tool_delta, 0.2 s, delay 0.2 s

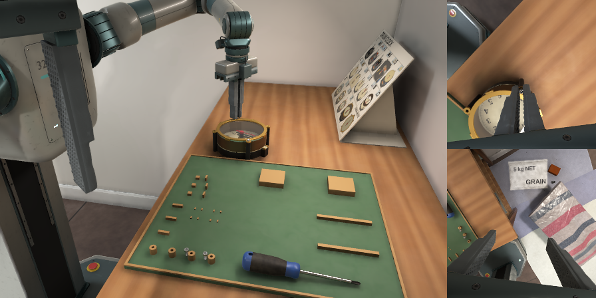R -156 160 216, 0 100 0, -74 0 -67, 92. L 36 428 1007, -1 100 0, 73 0 68, 7. Base. Camera 508, 0 48 88, 100 0 0

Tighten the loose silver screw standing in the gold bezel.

R500500500 L499500500500500434515 B500500500
